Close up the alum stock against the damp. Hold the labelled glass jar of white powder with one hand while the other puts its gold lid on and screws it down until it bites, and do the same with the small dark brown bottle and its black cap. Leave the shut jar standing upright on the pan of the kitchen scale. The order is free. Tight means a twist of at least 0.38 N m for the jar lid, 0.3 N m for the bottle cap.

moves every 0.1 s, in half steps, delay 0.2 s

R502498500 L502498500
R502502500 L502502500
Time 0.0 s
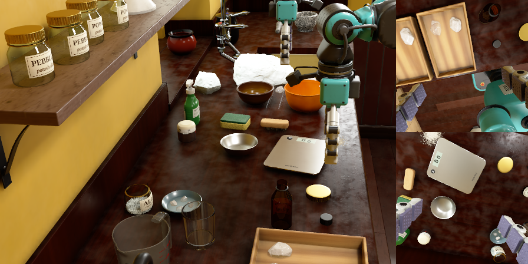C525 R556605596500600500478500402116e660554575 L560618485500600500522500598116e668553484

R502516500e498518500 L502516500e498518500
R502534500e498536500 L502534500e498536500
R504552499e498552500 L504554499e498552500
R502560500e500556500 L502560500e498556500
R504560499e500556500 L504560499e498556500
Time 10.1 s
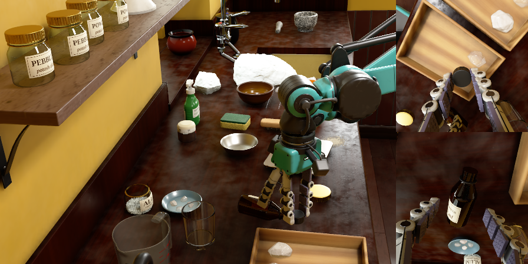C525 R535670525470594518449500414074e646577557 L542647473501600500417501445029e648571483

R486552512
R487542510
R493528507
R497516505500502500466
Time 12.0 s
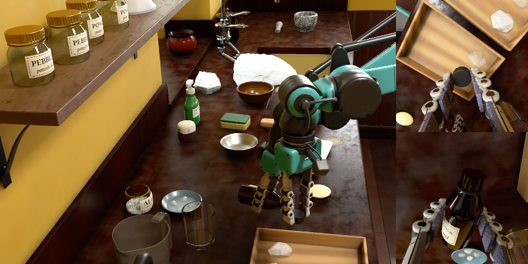C525 R532674527479597515442500419049e638580556 L542647473501600500417501445029e648571483

R511468494461540462500
R511468494458540464500
R511468494454540467500
R511470492452540469500
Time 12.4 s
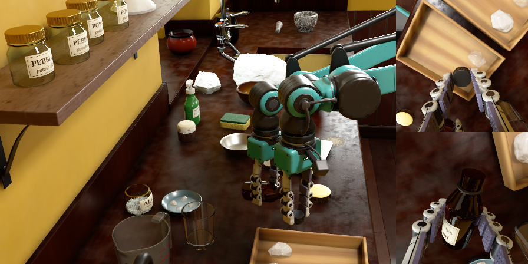C525 R533668526504600494424499435049e631584559 L542647473501600500417501445029e648571483

R513474490451540471500
R516478487450540476500
R522482484448538478500 L503496504
R523486482446538480500 L502494514
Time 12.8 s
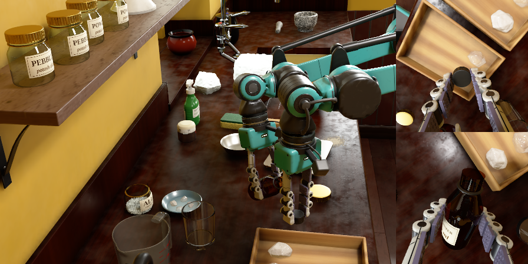C525 R535664524517592466411499455049e628585564 L542647473501600500417501445029e648571483

R523488482447540482500 L503492530
R521494482447540486500 L503486556498500502500
R520498485445540489500 L503482581
R520504485444538493500 L504478601
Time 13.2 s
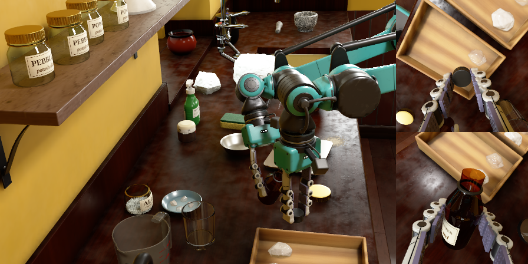C525 R538663521516578440404499473049e630584568 L542647475501600500417501445029e648571483

R517508489445538497500 L502478611
R515516490449536498500 L502480613
R513520492455532499500 L502484611
R511530494467524499500 L502492603
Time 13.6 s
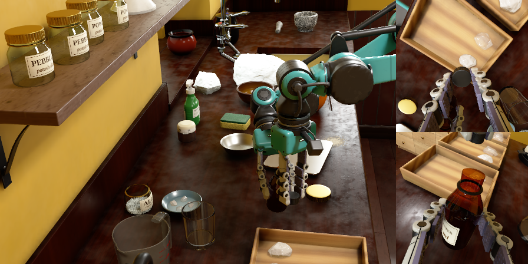C525 R540663518503554416400499496049e632582571 L542644489500600499417500445029e649571485

R508536497482514501500 L503500593
R504536499492506499500 L501506581
R502528500 L501510569
R502514500500500500500 L503510554
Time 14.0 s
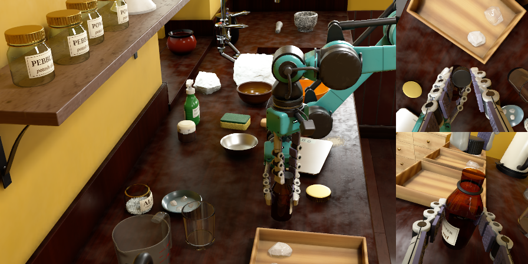C525 R542669517488535407401500512049e628585573 L542643509500600499417500445029e646571487

L502508538
L503502522
hold
R502498500
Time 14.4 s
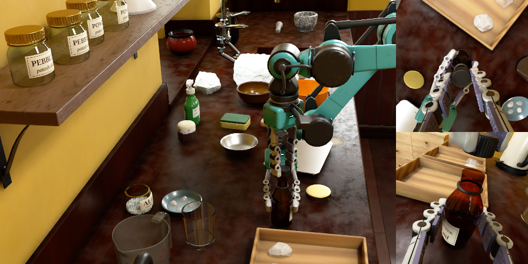C525 R542672517488534407401500513049e626586573 L542645517500600499417500445029e645571488

hold
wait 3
R502496500 L502498498
hold
hold
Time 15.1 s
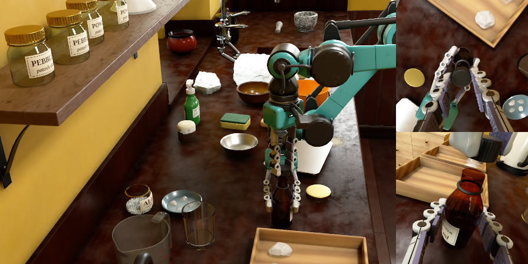C525 R542672517488534407401500513049e626586573 L542645518500600500417500445029e644571488

hold
R502496500
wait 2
R502498500
R502502500
R502506500
R502508500 L502496500
